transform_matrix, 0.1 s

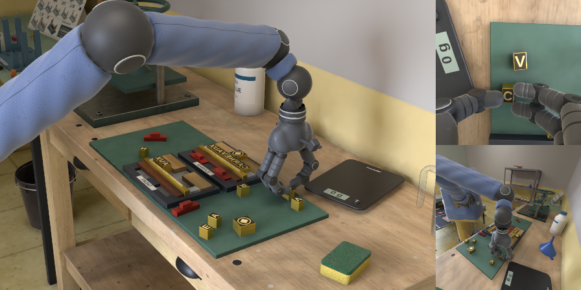R 570 -843 913, 0 0 -100, -85 53 0, 12, tips 0 -19 158, 15 16 160, -15 15 160. Base. Camera -680 -1281 1626, 81 41 -42, 45 -89 1
matrix: -0.526 -0.851 -0.003 0.570 -0.851 0.526 -0.002 -0.843 0.003 0.002 -1.000 0.913; gripper: 0.012; thumb: 0.000 -0.019 0.158; index: 0.015 0.016 0.160; middle: -0.015 0.015 0.160
base: 0.000 0.000 0.000

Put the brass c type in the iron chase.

matrix: -0.525 -0.851 -0.004 0.570 -0.851 0.525 -0.002 -0.844 0.003 0.003 -1.000 0.916; gripper: 0.000; thumb: 0.000 -0.016 0.157; index: 0.015 0.014 0.159; middle: -0.015 0.014 0.160
